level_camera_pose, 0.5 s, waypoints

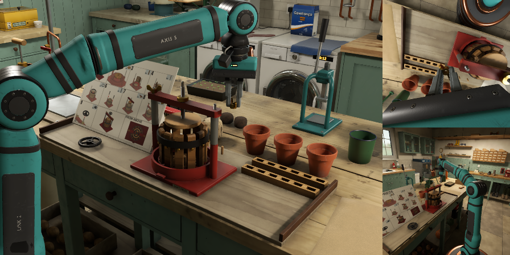R 115 392 1098, 1 100 0, -98 1 18, 16. Camera 660, 0 39 92, 100 0 0
R529598524501600500402501518016

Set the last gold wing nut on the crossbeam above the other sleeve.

R516587529500600500402500518000
